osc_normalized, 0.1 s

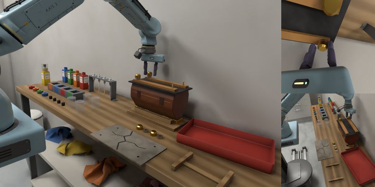R 670 -71 187, 0 1 -100, -43 90 1, 34. Base. Camera -27 -654 350, 72 63 -28, 67 -74 5

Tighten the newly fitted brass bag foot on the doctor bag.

[-0.015, -0.015, -0.001, 0.003, -0.007, 0.338, 0.07, 0.000, 0.000, 0.000]
